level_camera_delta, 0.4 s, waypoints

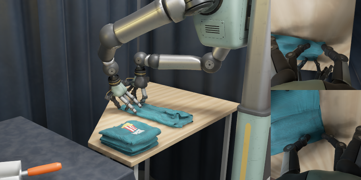R 26 583 1727, -2 100 2, -56 -3 83, 31, tips 0 -25 144, 23 102 129, 0 24 146, -23 102 129. L -61 584 1641, 23 94 26, -79 3 61, 31, tips 0 25 145, 23 -103 129, 0 -23 146, -23 -102 129. Base. Camera 1353, 0 29 96, 100 -1 0

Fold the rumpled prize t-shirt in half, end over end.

R503504497500500500489t500505500i500499501m500492500r500500500 L503504497500500500487t500493501i500499499m500507500r500500501 B500500500
